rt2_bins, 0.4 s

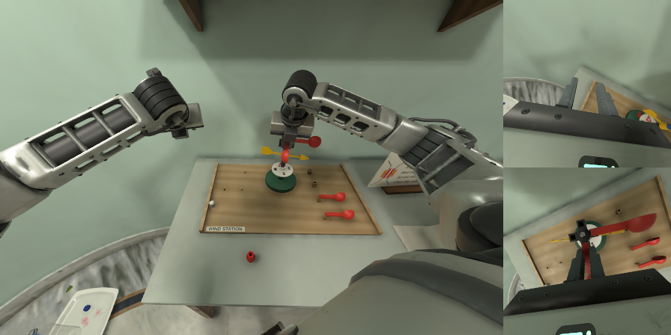R 473 -338 226, 29 -21 -93, -60 -80 -1, 11. L 590 -51 300, 75 -13 -65, -17 -98 0, 35. Base. Head -26 43. Camera 115 -36 546, 66 -32 -68, -43 -90 0

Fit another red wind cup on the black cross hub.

0 125 121 128 127 129 180 255 128 128 128 128 128 128 174 128 128 128 128 128
